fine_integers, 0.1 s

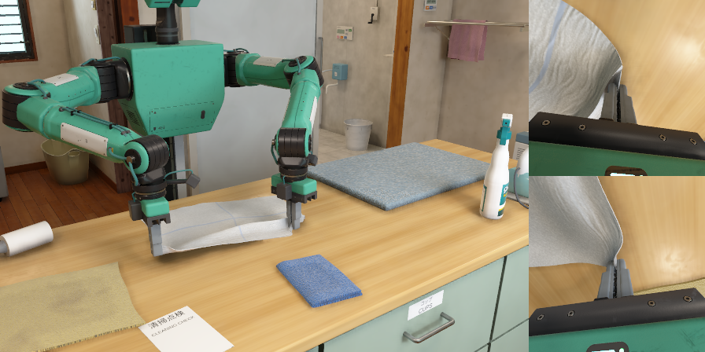R 730 -346 42, 7 -1 -100, 99 -14 7, 2. L 747 9 14, 4 1 -100, 98 19 4, 2. Camera 1638 -673 543, -78 52 -34, 56 83 0
73032,-34567,4156,23290,20259,780,207,74738,863,1433,19778,24094,426,202

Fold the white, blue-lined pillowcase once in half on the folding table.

73105,-34594,4098,23293,20255,776,504,74580,845,2394,19733,24043,563,357
